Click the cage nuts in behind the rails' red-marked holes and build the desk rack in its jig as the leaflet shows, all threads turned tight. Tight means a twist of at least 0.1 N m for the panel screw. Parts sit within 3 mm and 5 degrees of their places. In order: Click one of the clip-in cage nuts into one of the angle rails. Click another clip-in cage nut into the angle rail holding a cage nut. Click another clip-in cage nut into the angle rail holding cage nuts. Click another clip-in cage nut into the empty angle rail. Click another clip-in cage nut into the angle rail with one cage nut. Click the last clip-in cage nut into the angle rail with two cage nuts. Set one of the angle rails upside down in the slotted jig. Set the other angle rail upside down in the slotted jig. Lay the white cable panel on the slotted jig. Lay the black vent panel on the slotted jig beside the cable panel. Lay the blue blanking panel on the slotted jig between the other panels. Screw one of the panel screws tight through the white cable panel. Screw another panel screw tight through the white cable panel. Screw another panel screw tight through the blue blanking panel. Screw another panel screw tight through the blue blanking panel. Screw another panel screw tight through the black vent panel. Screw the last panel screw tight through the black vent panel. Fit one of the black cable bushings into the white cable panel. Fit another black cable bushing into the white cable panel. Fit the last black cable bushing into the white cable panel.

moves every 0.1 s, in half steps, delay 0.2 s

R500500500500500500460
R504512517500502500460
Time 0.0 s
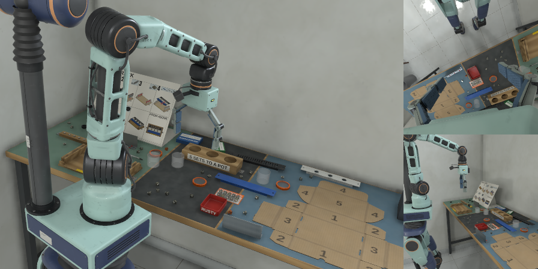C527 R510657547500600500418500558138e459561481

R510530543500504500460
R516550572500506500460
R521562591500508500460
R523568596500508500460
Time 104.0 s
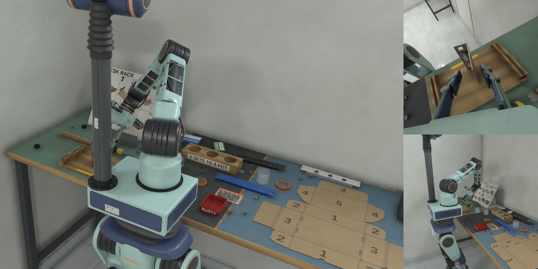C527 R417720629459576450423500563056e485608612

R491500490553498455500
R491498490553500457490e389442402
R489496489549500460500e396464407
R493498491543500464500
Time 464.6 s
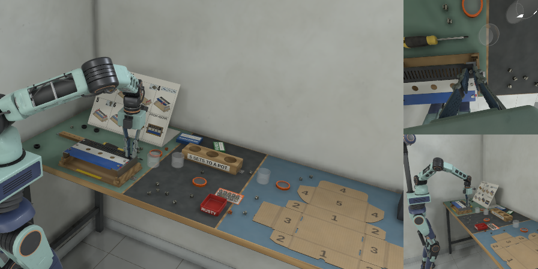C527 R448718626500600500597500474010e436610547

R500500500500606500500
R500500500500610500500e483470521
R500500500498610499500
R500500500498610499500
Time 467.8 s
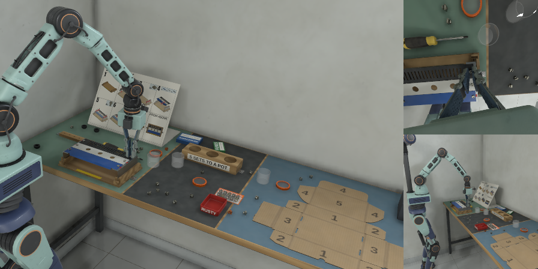C527 R448718627499600500594501466009e398585592

R500498500500504500500
hold
R500496500500498500510
R500496500500484500508
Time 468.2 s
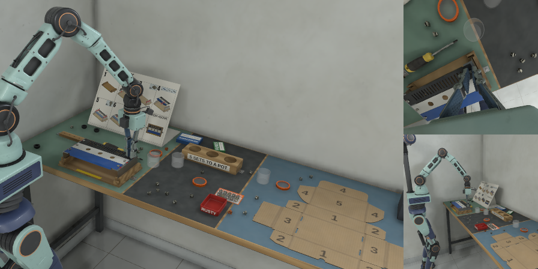C527 R448718627500600500581501441009e397585594

R500496500500464500500
R498500499500434500500
R500502500500408500500
R500502500500396500500e528498468
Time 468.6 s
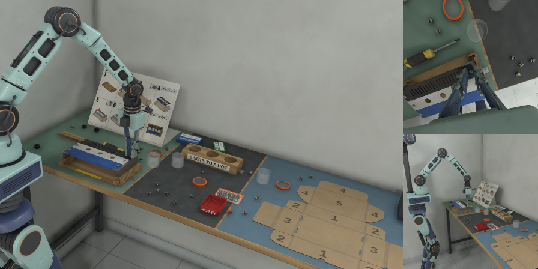C527 R448718627500600500588500452017e397585593

R500500500499392502500
R501498498501392503500
R500500500502392501500
R500500500502392501500
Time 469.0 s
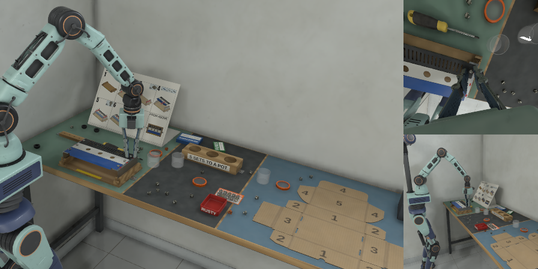C527 R448718627500600500597500524017e402584588

R500500500500392500500
R500500500500392500500
R498502499499392502500e528508468
R498502499501392503500
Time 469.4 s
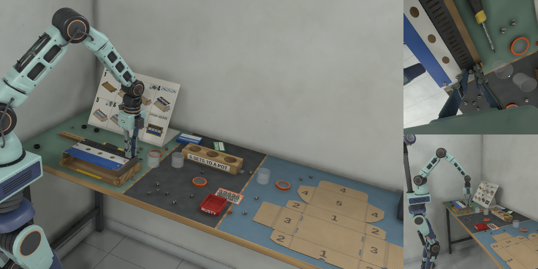C527 R448718627499600500551500586017e407585582

R500500500502394501500
R500500500502392501500
R500500500500392500500
R502500501500392500500e528514470
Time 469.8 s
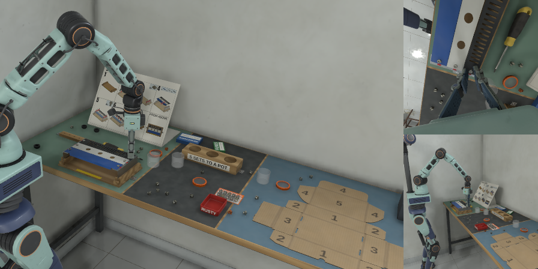C527 R448718626499600500473500596017e412586576

R500500500500392500500
R500500500500394500500
R498502499499392502500
R500500500501392503500
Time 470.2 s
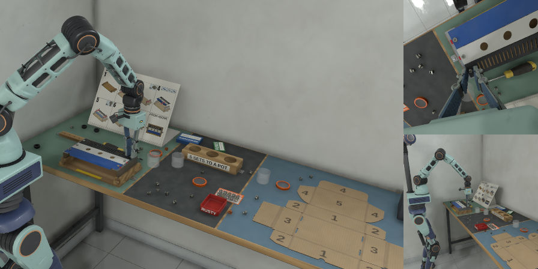C527 R448718626500600500411500546017e418589569

R502500501502392501500e529520467
R500500500502392501500
R498502499500394500500
R500500500500394500500
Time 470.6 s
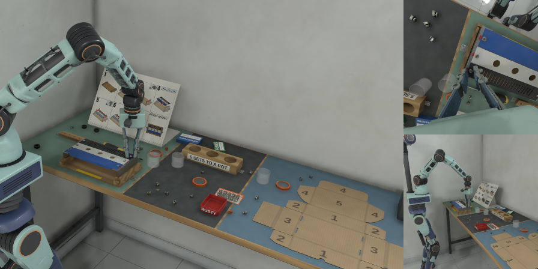C527 R448718626500600500405500468017e423593563

R500500500500392500500e523528471
R502500501502392501500
R500500500502392501500
R500500500500390500500
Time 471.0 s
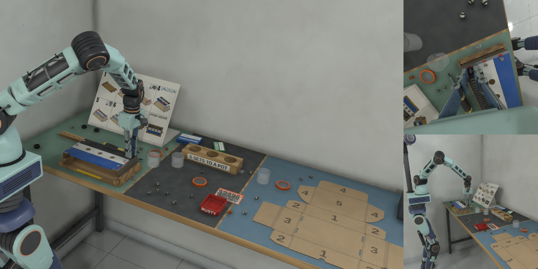C527 R448718626500600500466500406017e429599556

R498502499500392500500e523530477
R500502500502394501500
R500500500502394501500
R499500502500392500500e517532481
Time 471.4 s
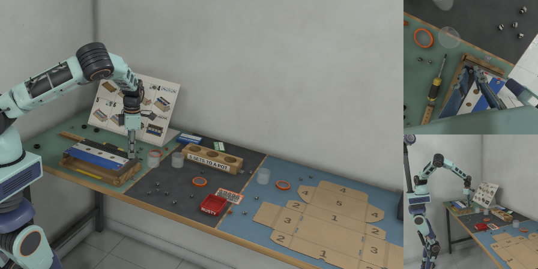C527 R448718626500600500536500407017e433603552

R499500502500394500500
R500502500500420500500
R501502498500450500500
R500502500500476500500e507512494
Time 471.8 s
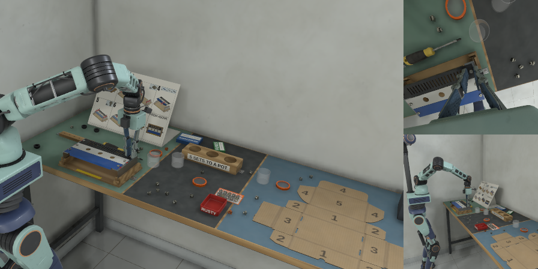C527 R448718626500600500595500467017e437611547

R500500500
hold
hold
R500500500500516500483
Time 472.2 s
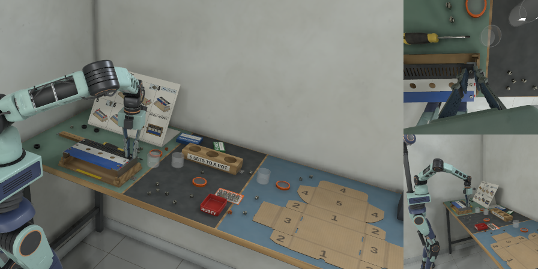C527 R448718626500600500598500483017e437612546

R500500500500536500500
R500500500500566500500
R500500500500594500500e488476514
R500500500500608500500
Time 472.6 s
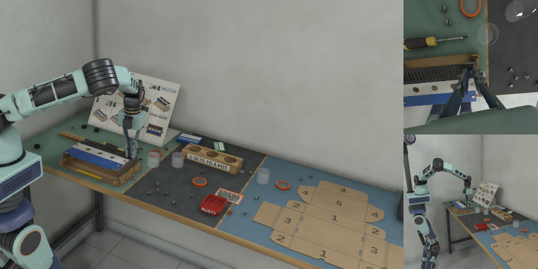C527 R448718626500600500594500465010e436610548

R500500500498608499500
R500500500498608499500e482472523
R498500499498608499500
R498500499500610500500
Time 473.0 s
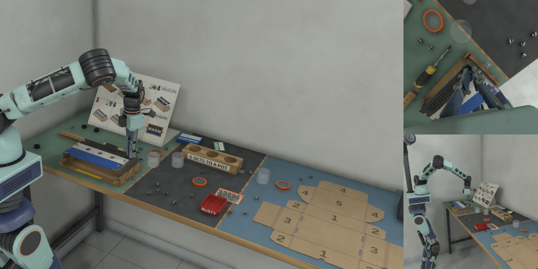C527 R448718626500600500550500413009e434605551

R500500500500608500500
R499500502498608499500e480476526
R499500502498608499500
R499500502500610500500
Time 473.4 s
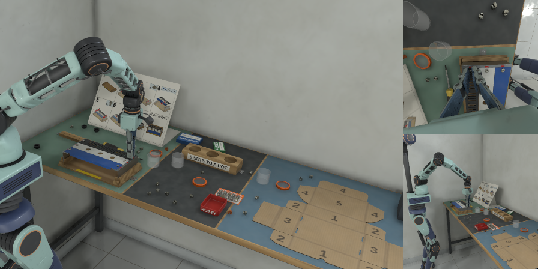C527 R448718626500600501472500404009e429599556

R499500502500608500500
R499500502498608499500e478480528
R499500502498610499500
R499500502500608500500
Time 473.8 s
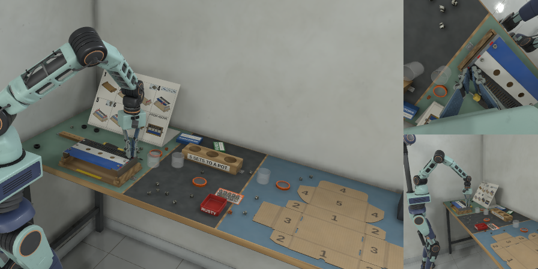C527 R448718626500600500411500454009e424594562

R499498502500608500500
R499498502500608500500
R499498502500608500500e478488526
R499498502498608499500
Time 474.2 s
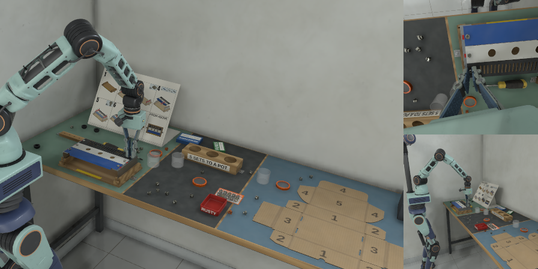C527 R448718626499600500406500533009e419590568

R500498500498608499500
R500498500500608500500
R500498500500608500500
R500498500498610499500e478492526
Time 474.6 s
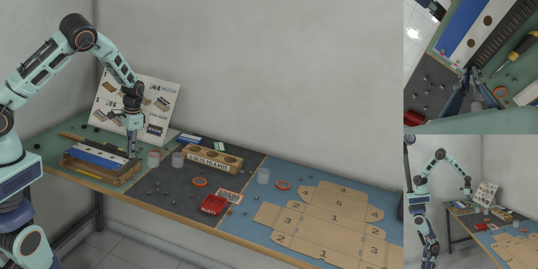C527 R448718626499600500468500595009e412586576

R500498500498608499500
R500498500500608500500
R500498500498606499500
R500498500498608499500
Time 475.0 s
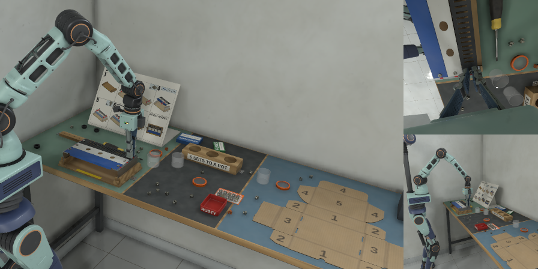C527 R448718626499600500539500592009e409585580

R500498500499608497500
R500498500499608497500e475498524
R500498500498608499500
R500498500500612500500
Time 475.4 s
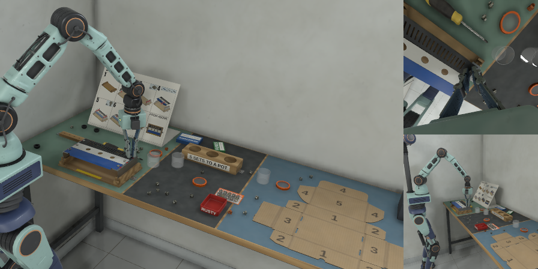C527 R448719627499600501596500527009e402585588

R498498499500604500500
R498498499498574499500
R498498499498544499500
R498498499500520500500
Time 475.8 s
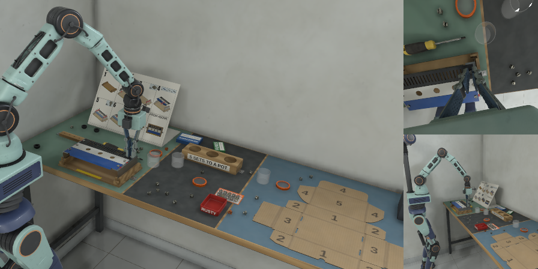C527 R448718627499600501591501459009e398585592

R498498499500506500500
hold
hold
R498498499500500500511
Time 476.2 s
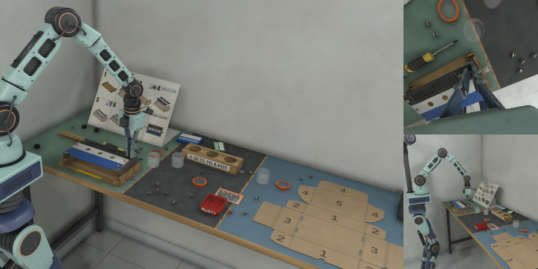C527 R448718627500600500581500441009e397585594

hold
hold
hold
R502496501
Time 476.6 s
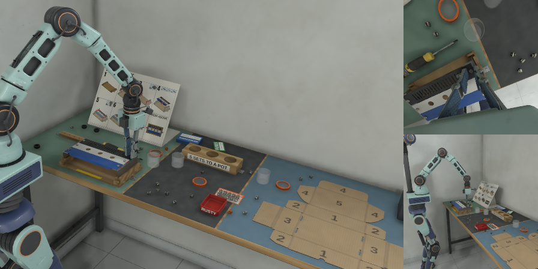C527 R448718627500600500581500441020e396585594

R500488500
R500486500
hold
hold
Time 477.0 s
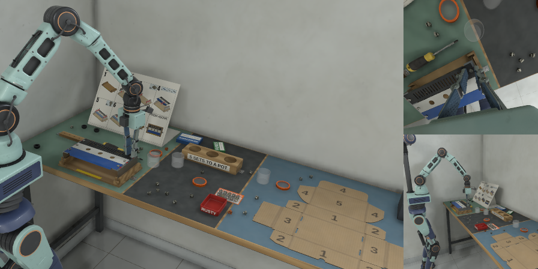C527 R448717627500600500581500441020e396584594

hold
R481490525500492500518
R459480552500482500500
R435482577500472500500e469494517
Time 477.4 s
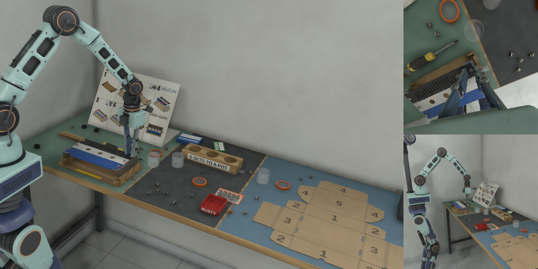C527 R448716627500600500581500442020e396584593

R425494592500468500500e470502526
R422500598500466500500e468510534
R422502593500466500500e470514535
R435500577500472500500e475512529
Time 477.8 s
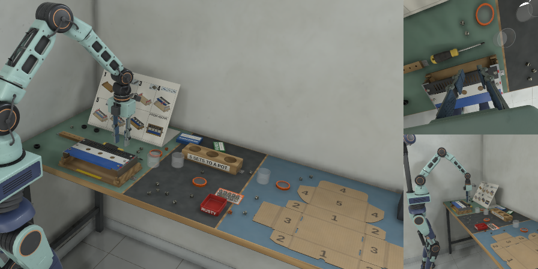C527 R434713644500600500592500460038e389583597

R455500555500480500500
R459500550502482501500
R455500557502480501500
R441500573500476500500
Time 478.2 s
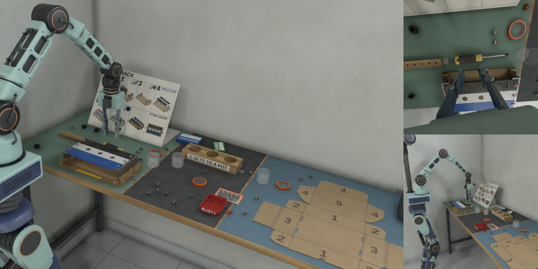C527 R421713659500600500598500478038e384586604

R430500585500470500500
R438500576502474501500
R452500558502480501500
R459500550500482500500
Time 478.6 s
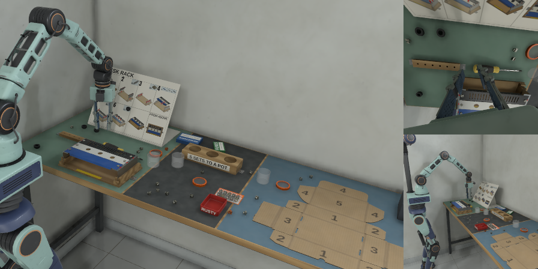C527 R408713675500600500600500498038e379590610

R455500555500480500500
R439502574502474501500e485534531
R428502589502468501500e481548540
R420506599500466500500e474566548
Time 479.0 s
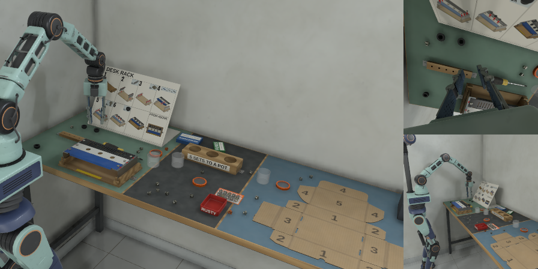C527 R396713690500600500599500515038e374598618

R421514595501466498500
R440534570503474499500
R461554547502484501500
R483564525502492501500
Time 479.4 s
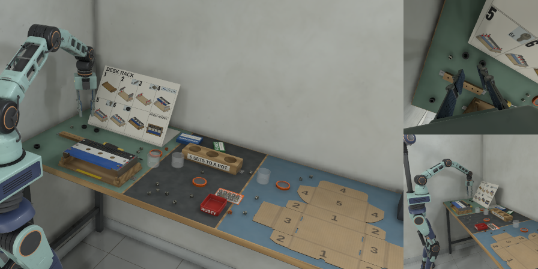C527 R381715707500600499593500537038e370609626

R494560510
R498534504
R500512500502500501500
hold
